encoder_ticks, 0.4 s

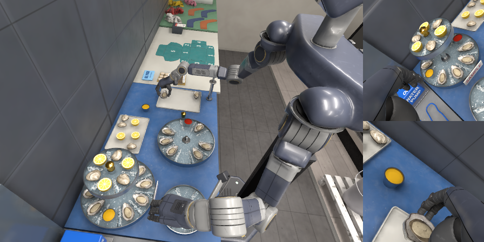R joints 64 40 -65 61 43 -46 -10, 561 -421 83, 0 1 -100, 100 -6 0, 43, tips 15 17 124, 24 75 125, 6 75 125, -10 41 58, -21 40 53. L joints 66 31 -22 110 48 -110 -36, 394 389 305, 0 0 -100, -94 34 0, 96, tips 15 12 123, 21 -106 124, 4 -106 125, -13 -107 122, -28 -104 102. Torso joints 725. Base. Camera 393 577 910, 2 -68 -73, -99 -10 6
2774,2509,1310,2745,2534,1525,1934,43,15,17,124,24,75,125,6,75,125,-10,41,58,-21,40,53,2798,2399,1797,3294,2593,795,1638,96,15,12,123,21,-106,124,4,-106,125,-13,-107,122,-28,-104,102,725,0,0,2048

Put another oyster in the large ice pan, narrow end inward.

2778,2513,1313,2763,2531,1505,1941,28,15,28,122,23,71,125,6,70,124,-10,43,56,-21,41,51,2798,2398,1797,3294,2593,796,1638,96,15,12,123,21,-106,124,4,-106,125,-13,-107,122,-28,-104,102,725,0,0,2048
